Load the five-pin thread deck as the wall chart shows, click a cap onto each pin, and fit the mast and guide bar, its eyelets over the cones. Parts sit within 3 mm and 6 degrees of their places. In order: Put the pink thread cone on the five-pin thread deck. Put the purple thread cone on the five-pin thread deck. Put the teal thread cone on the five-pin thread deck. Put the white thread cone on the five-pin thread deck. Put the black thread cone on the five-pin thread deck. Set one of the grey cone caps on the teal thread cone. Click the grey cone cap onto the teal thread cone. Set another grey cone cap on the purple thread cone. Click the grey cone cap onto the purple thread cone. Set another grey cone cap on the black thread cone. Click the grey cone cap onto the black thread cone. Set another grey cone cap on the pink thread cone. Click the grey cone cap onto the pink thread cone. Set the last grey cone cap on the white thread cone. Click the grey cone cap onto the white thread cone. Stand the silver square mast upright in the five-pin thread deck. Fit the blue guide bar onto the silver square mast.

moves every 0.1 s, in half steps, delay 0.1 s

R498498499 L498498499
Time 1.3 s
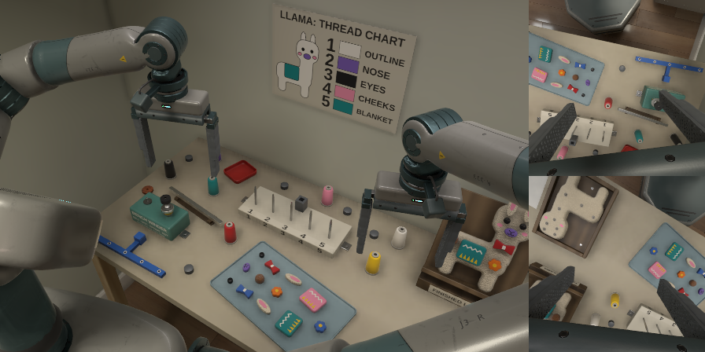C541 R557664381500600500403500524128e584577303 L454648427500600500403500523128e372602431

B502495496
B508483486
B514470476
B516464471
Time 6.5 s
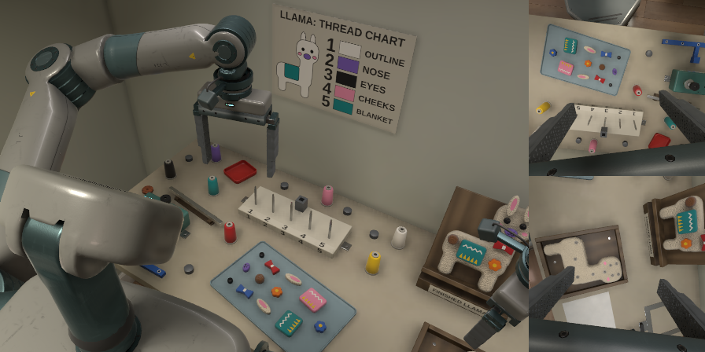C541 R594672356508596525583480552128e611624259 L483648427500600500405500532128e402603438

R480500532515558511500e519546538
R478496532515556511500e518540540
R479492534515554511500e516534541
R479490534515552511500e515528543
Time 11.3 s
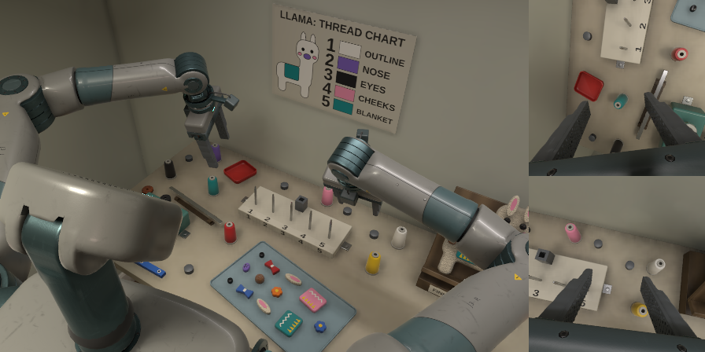C541 R551694447524587543587500451068e597649362 L466683486515596526486528405078e375620440

R444552624502498499493 L467558601502416467494
R443552622 L468558603501418465500e488550503
R445548617502500499497 L468558603499418464494
R455540598 L468558603498418462500
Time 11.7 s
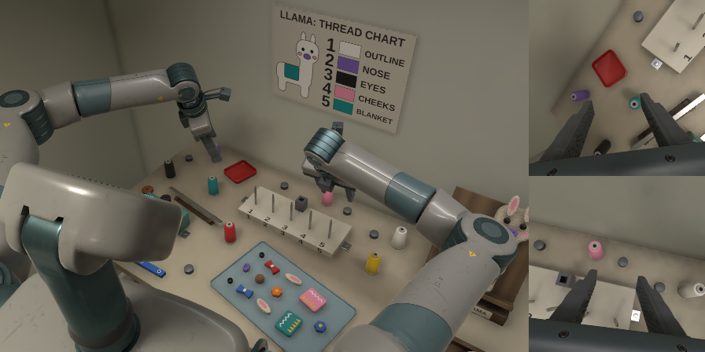C541 R541703467524587543588500452058e583652376 L461693503518593533535525410066e373628441

R466530576 L467558601497420460495
R482518546 L468556599497422460500
L471554594497426460497
R499500507 L475544579497436465500
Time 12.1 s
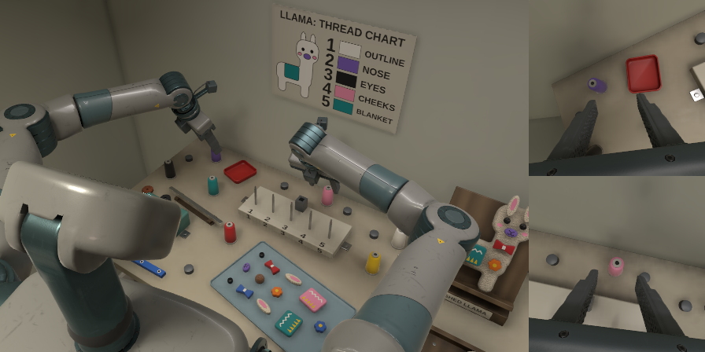C541 R537707477524587543587500451058e575654383 L455703520522589539574511434058e373637441

L483534561498452473500
L490518539500470483500
hold
L500500504
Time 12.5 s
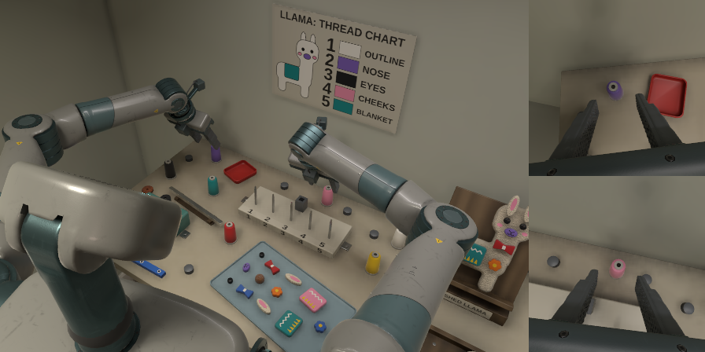C541 R537707478524587544587500451058e575654383 L453707528524587543587500451058e374642441

hold
hold
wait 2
R501498497
R503498497 L500496496
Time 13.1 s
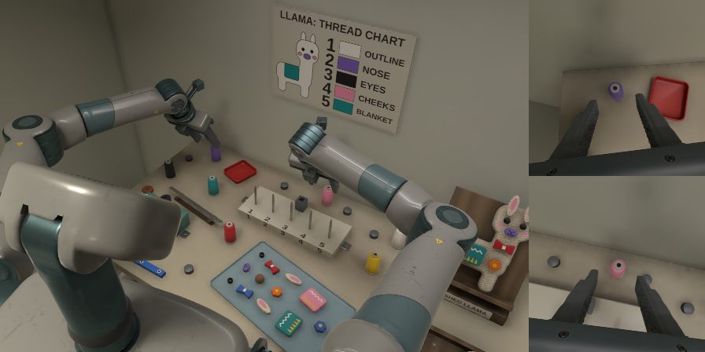C541 R537707478524587544587500452058e575654383 L453708528524587544588500452058e374642441

R505498496 L501494493
hold
L500496496
hold
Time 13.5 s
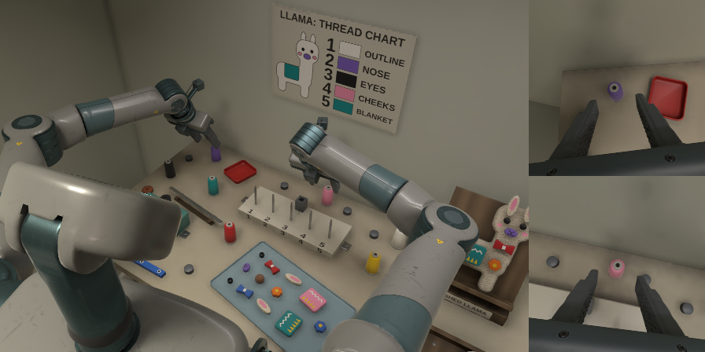C541 R537707478524587544587500452058e575654382 L453707528524587544588500452058e373642441

hold
R505516507
R511534517
R515552526
R518558529
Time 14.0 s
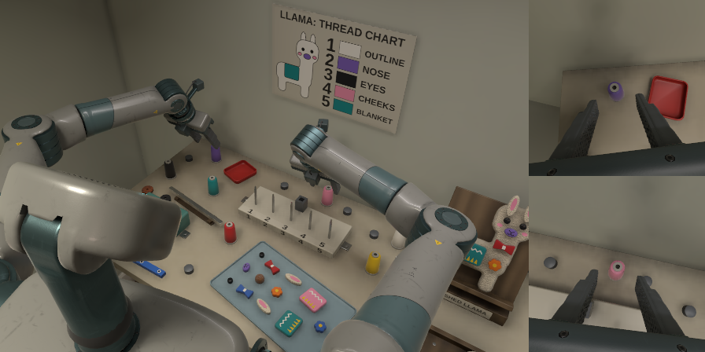C541 R539712480524587543587500451058e574656383 L453707528524587544588500452058e373642441

R518560529502498499500
R517558527
R516550524
R512540519
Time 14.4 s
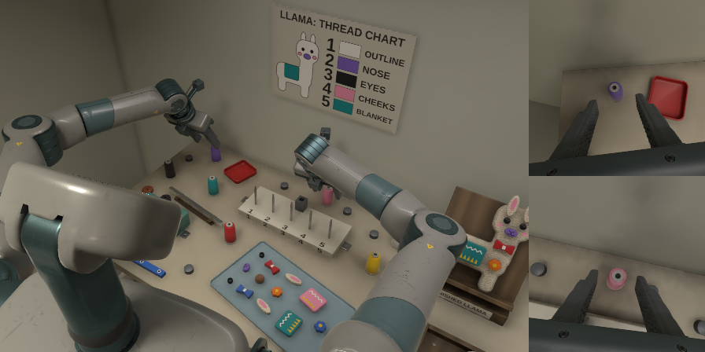C541 R541721485524587544588500452058e572661384 L453707528524587544588500452058e373642441

R507526512
hold
hold
hold
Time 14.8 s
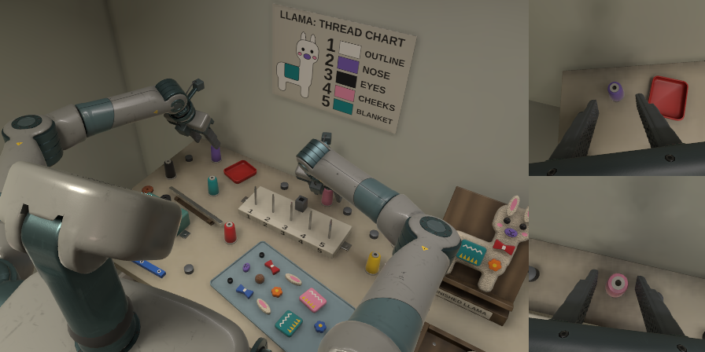C541 R542725487524586544588500452058e570663384 L453707528524587544588500452058e373642441

R501498497
hold
R501498497500500500460
R501498497500500500460
R501498497500500500460
R501496497500500500490
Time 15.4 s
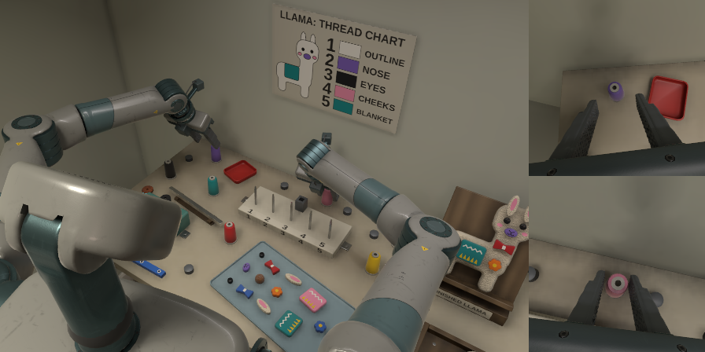C541 R542725487524586544588500452031e570663384 L453707528524587544588500452058e373642441

R501484497500500500490
R501462497500500500490
R499432498
R499404496
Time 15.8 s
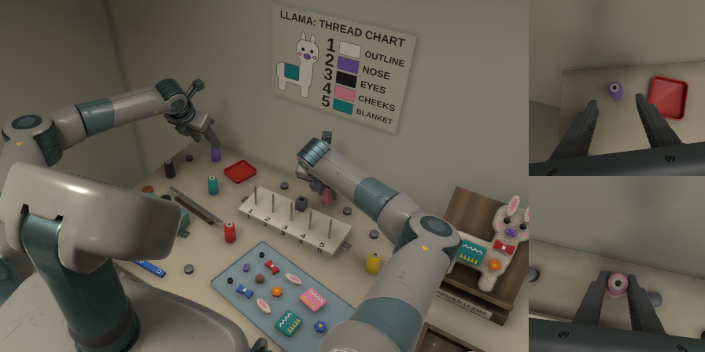C541 R542722487524587544588500452030e571660384 L453707528524587544588500452058e373642441

R496386489500502500500
R491376478
R481384458500504500500
R469402433500506500500e522450491
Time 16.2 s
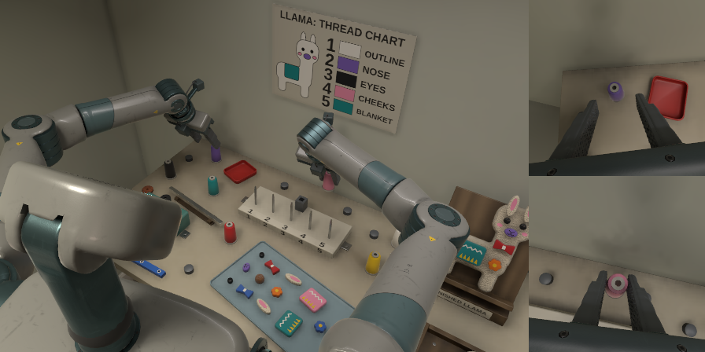C541 R541704485524586544588500452030e573651384 L453707528524587544588500452058e373642441

R457426409500508500500
R451450393498508501500
R448470387498510501500
R449486389498510501500
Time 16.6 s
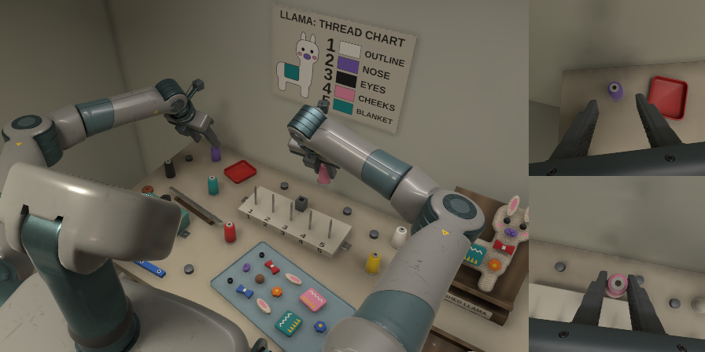C541 R535693471526586544586500448030e578647382 L453707528524587544588500452058e373642441

R455502404498508501500
R467518429498506501500
R480524456
hold
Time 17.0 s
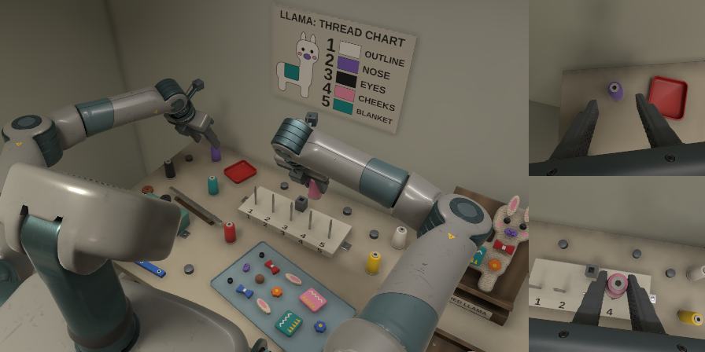C541 R528693457527586542584500445030e578649381 L453707528524587544588500452058e373642441

hold
R498502494
hold
hold
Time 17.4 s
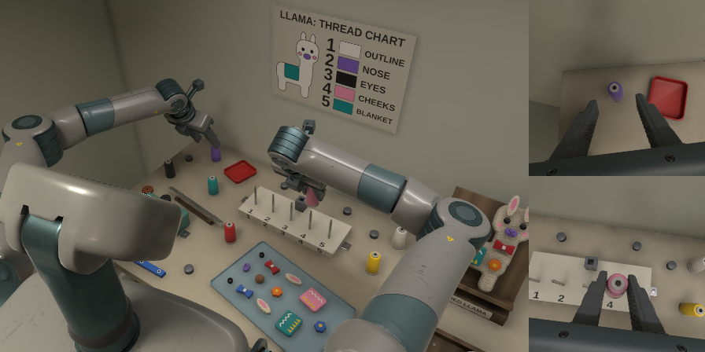C541 R527695456528587542583500444030e578650381 L453707528524587544588500452058e373642441

R501516497
R499532498502500499500
R499544498
R499548498
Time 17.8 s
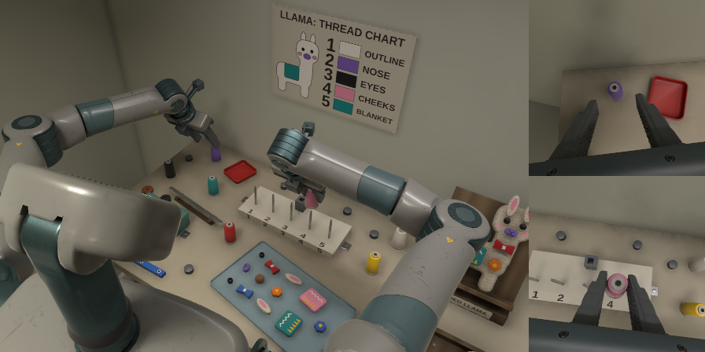C541 R527698456528586542583500444030e578652381 L453707528524587544588500452058e373642441

R501554497
R501564497
R501574497
R501576497
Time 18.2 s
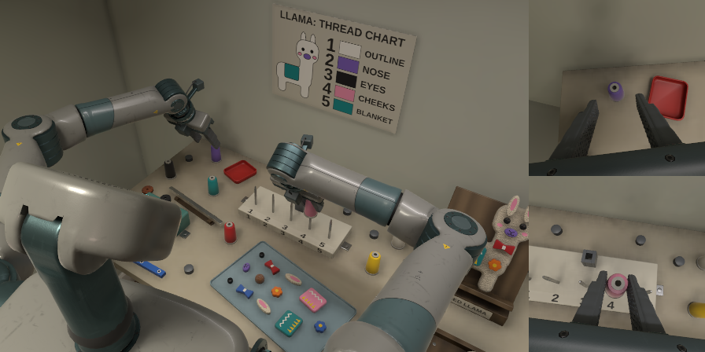C541 R527707456528586542583500444030e578658379 L453707528524587544588500452058e373642441

R500568496
R499550498
R499530498
hold
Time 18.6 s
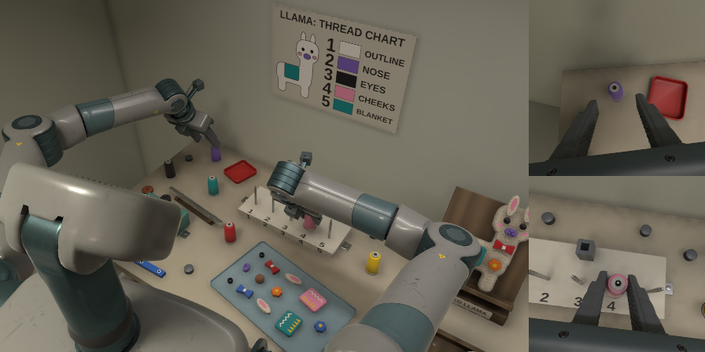C541 R527718456528586542583500444030e578663378 L453707528524587544588500452058e373642441

hold
R500500496
hold
hold
R501498497500500500513
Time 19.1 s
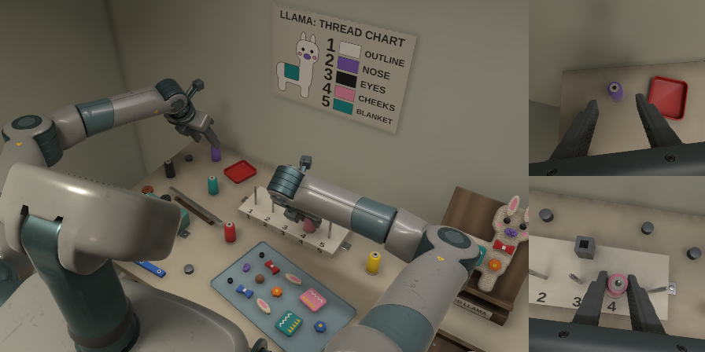C541 R527719456528586542583500445030e578664378 L453707528524587544588500452058e373642441

hold
hold
hold
R499484498 L503506503
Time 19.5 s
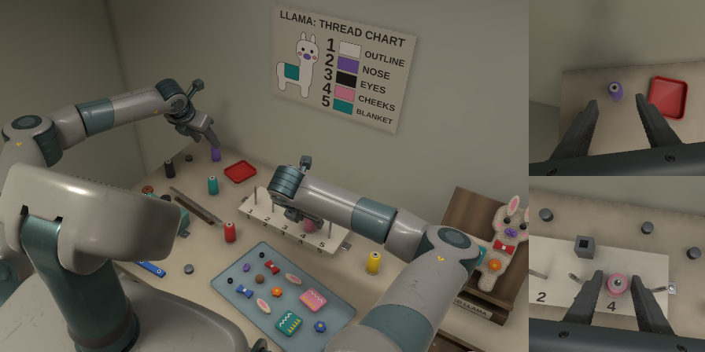C541 R527719456528586542583500445043e578664378 L453707528524587544588500452058e373642441

R499462498e499474509 L508522514
R499432498 L512538525
R501406497 L517552532
R501398497 L518556534
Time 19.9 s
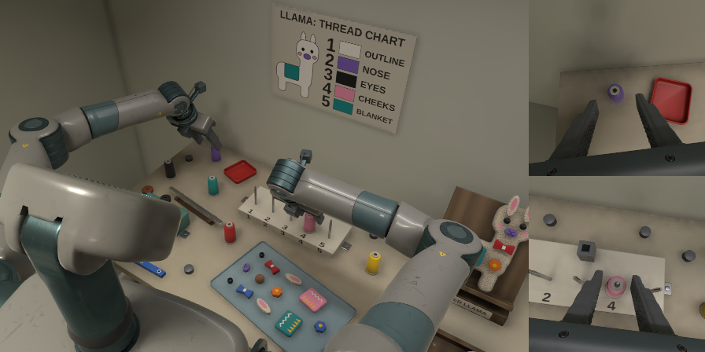C541 R527711456528586542583500444043e578659379 L454713531524587543588500452058e378645442

R501410497 L518558529
R501436497 L515552526
R499462498 L513544523
L510532515
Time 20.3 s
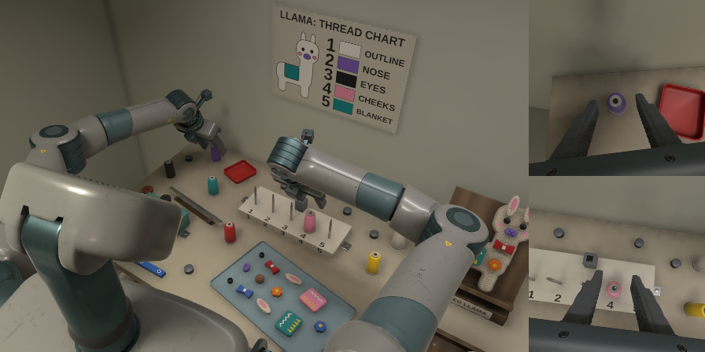C541 R527699456528586542583501445043e578652380 L457722536524587543588500452058e386651443

L506518509
hold
hold
hold
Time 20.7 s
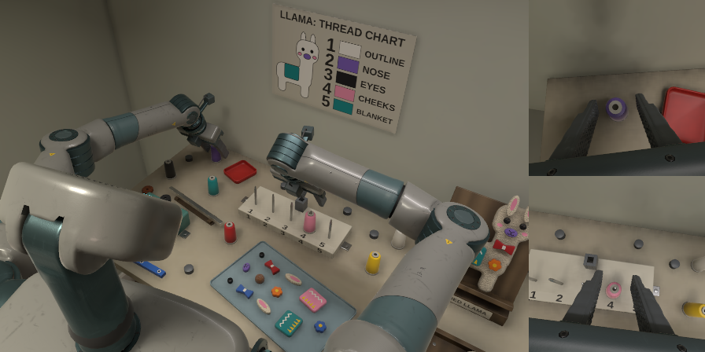C541 R527698456528586542583500445043e578652381 L458724538524587544588500452058e388652443

hold
L501496497500500500460
L501496497500500500460
L501496497500500500460
L499496496502500499490
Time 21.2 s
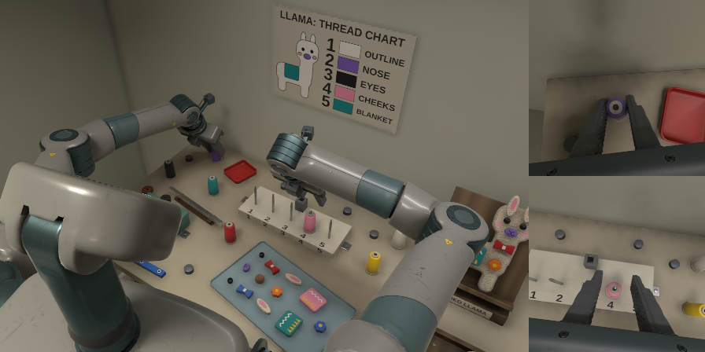C541 R527699456528586542583500445043e578652381 L458724538524587544588500452029e388652443

R512500493500506500500 L499484496502500499490
R536504488498514501500 L499458496500500500490
R565510478497526503505 L502426495
R592516472497536503500e535504469 L506394489
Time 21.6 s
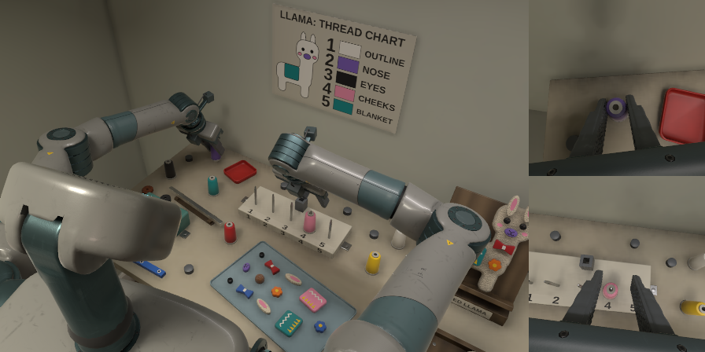C541 R531699455530587540580500439048e580652379 L458720538524587544588500452029e387650443

R610520467497544503500e545496461 L517382472500502500500
R621520463497548503500e543490461 L533386448500506500500
R623520462498550501505e544486459 L551410422500512500500e482448503
R623520462498550501500 L565438403498516501500
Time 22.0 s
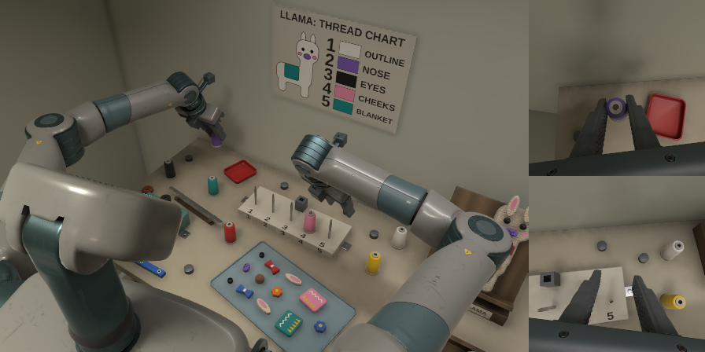C541 R550703449537588530562501421053e587651373 L462702532525586544586500450029e383640443

R623520462499550498503e535486464 L574464389498518501500
R621520463500550496500e533482465 L578478383498518501500
R608516468502544495500e529484469 L581484379498518501500
R588512471502536495500 L580486377498518501500
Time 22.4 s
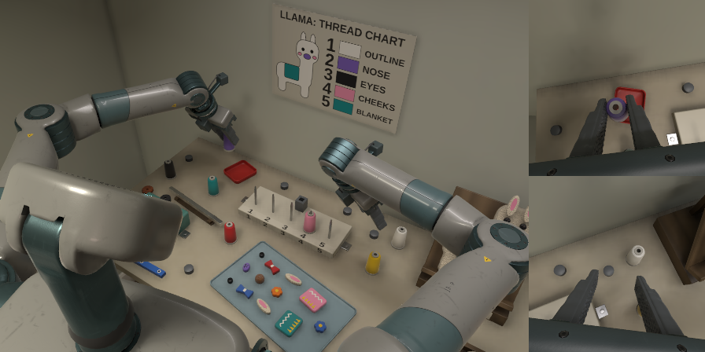C541 R569706444545587519538500408056e593649366 L474697514529587541581500441029e381636443

R561508480501524497500 L580488377498518501500
R534504489501514497500 L581488379499518498500
R515500494 L579488380499518498500
R503498497 L579488380499518498500
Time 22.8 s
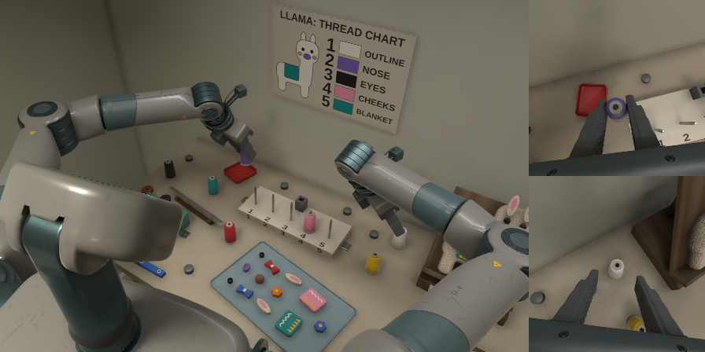C541 R577708442548587514528500404056e595649364 L488696495533587537575500434029e384635443

L577488381500518500500
L575494386500518500500e549492504
L564504401500516500500
L546520428
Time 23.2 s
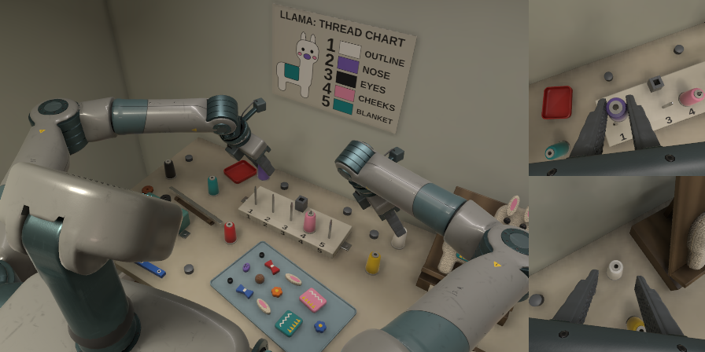C541 R577708442548587514528500404056e595649364 L500695477536587535568501427029e391634444

L527526455499508498500
L513520478
hold
hold
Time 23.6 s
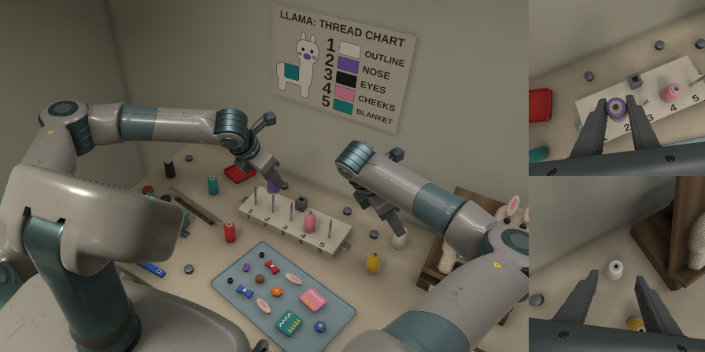C541 R577708442548587514528500404056e595649364 L504698472538586533566500425029e393636444

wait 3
R497498499 L497498499
L496498500
hold
hold
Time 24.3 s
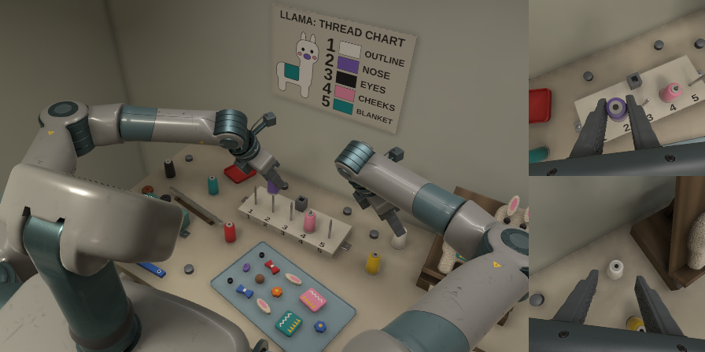C541 R577708442548587514528500404056e595649364 L503699472538586533566500425029e393636444

hold
L497512499
L497528499
L497548499
L499562498
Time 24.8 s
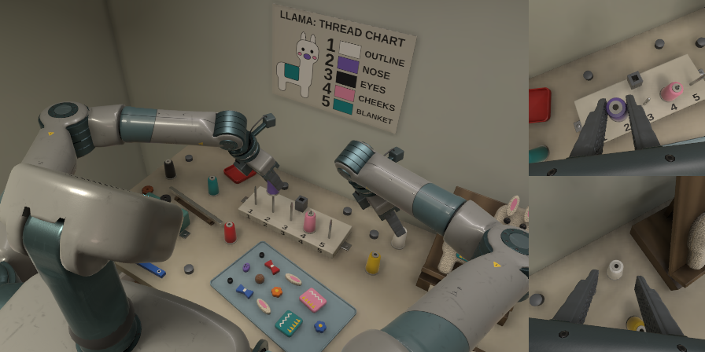C541 R577708442548587514528500404056e595649364 L503701472538586533566500425029e393638444

R497496499 L499574498
L499580498
L499572498
L499556498e510528498
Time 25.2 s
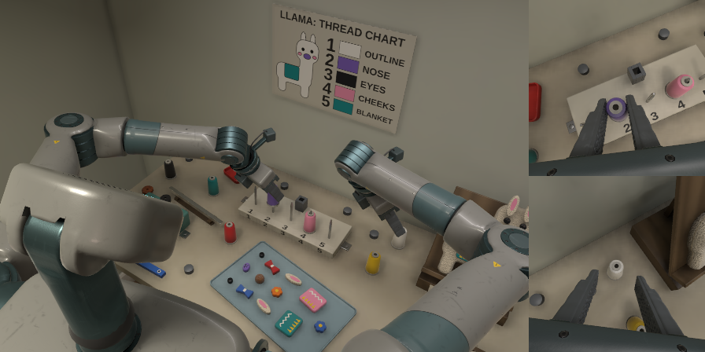C541 R577708442548587514528500404056e595649364 L503713472538587533566500425029e393646444

L499532498e508514499
Le506504500
hold
hold
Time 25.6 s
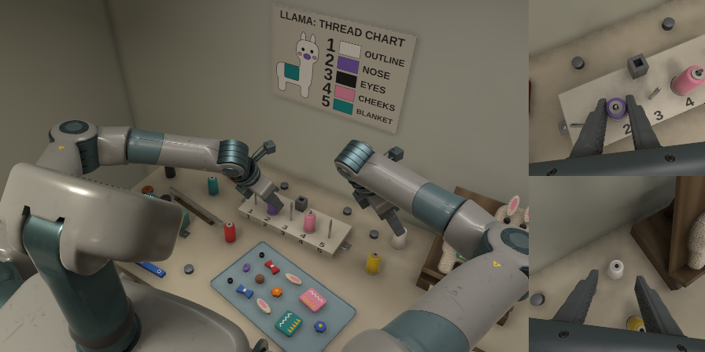C541 R576707442548587514528500404056e595649364 L503719472538586533566500425029e394647443

hold
L497498499499500503513
hold
hold
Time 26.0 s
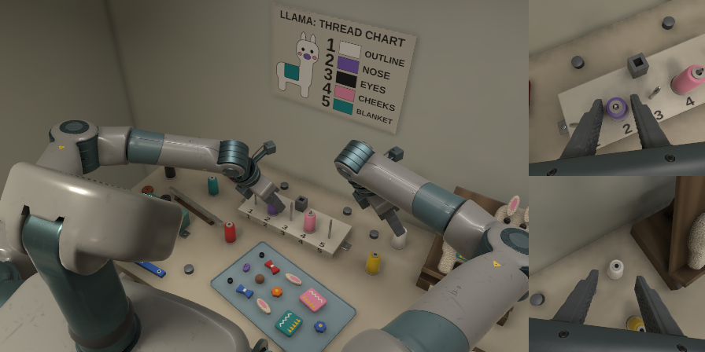C541 R576708442548587514528500404056e595649364 L503719472537587533566500425042e394647444

L499498496500500500500
R500496494500496500500 L499484496
R499492486499488503500 L499458498
R500486472497476503500 L494424500
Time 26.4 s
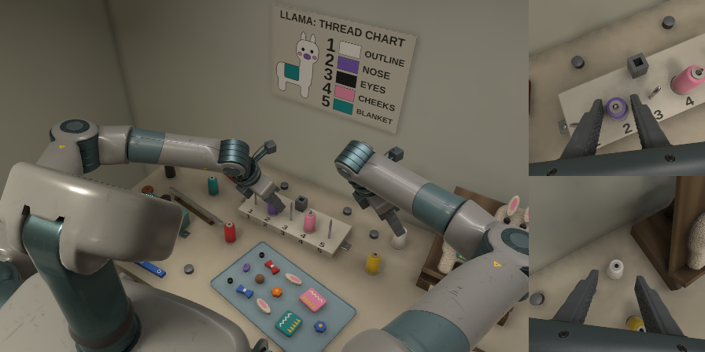C541 R577707441548587515530500405056e596648363 L503717472537587533566500425042e394646444

R500478461498466505500 L484394504500498500500
R500474452498458505500 L458398513500498500504
R502472450500454504500 L421428527500496500500
R501474448499454503500 L388468538500494500504
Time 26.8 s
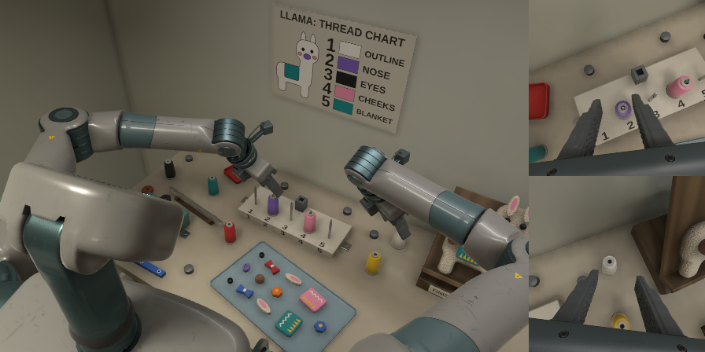C541 R577704435541588523549500413056e603646353 L498702474537587533567500425046e388638444

R499474449499454503500 L370498547e387500482
R497472449500452500500 L363514550500494500503e385506477
R499472449502452499500 L361520551500492500500e390510473
R501472448504454499500 L362522549500492500503e395512469
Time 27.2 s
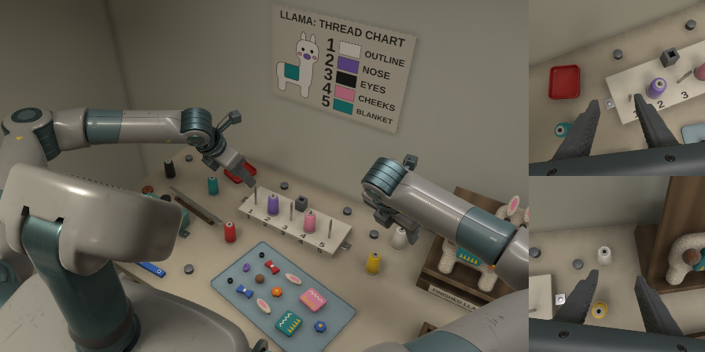C541 R577700427533588534570500429056e610644340 L477703482536587534569500428054e370638440

R502472450503456497500 L365522545500492500500e395512464
R501474454503460497500 L379520542e411508467
R500480463503466497500e521488434 L399518534500494500500
R499486475502478499500 L432510525
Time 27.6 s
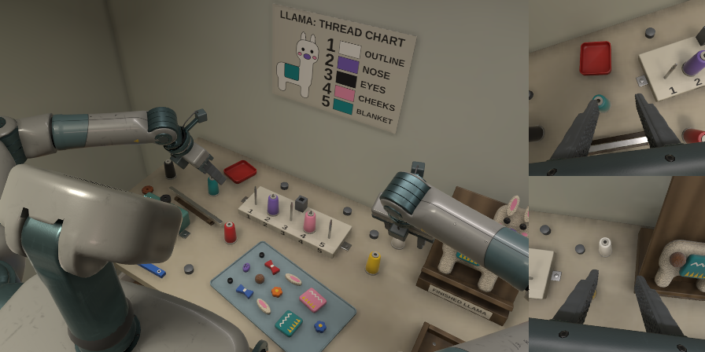C541 R577696420526587542585500447056e615642326 L457707489535587536572500430057e355639435

R500492485502488499500 L462504513
R499498492
R499498496500498500500
R499498498
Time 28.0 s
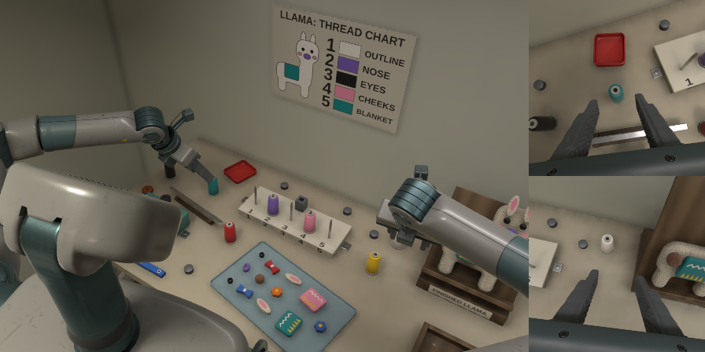C541 R577695418524586544587500452056e616641323 L453708491534587536572500431057e351639433

hold
L499500498
L506514504
L512532513
L519548520
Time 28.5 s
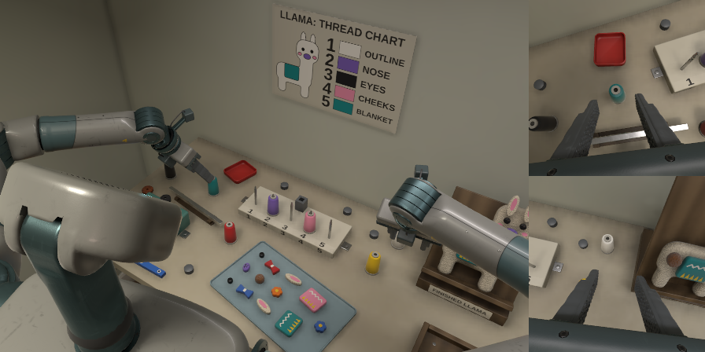C541 R577695418524587544588500452056e616641323 L453709491534587536573500431057e353640434

L521556526
L523558525
L522556522
L518548519502500499500
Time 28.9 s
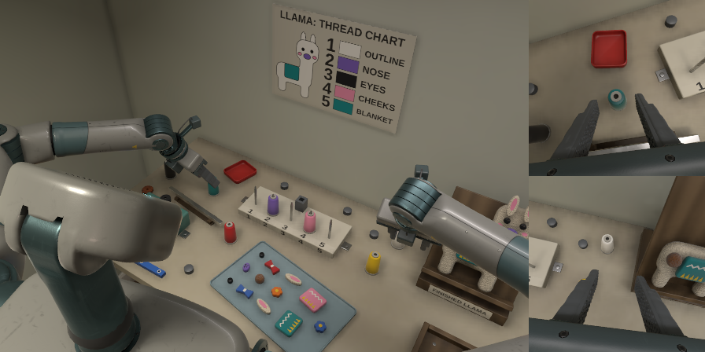C541 R577695418524587544588500452056e616641323 L457718495534587536572500431057e358645436

L515540516
L510524509
L504512505
hold
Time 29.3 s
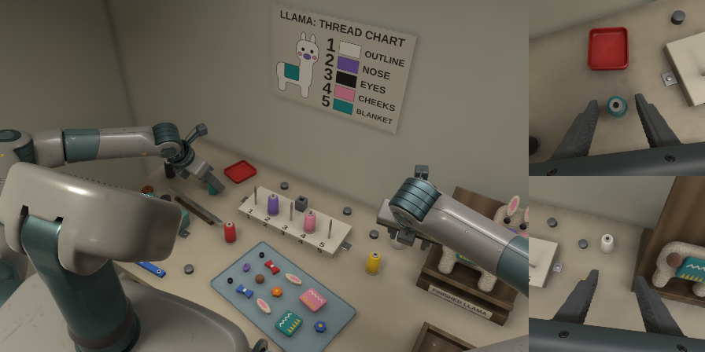C541 R577695418524587544588500452056e616641323 L459724498534587536572500431057e361648437

hold
hold
L499498498500500500460
L499498498500500500460
L499498498500500500460
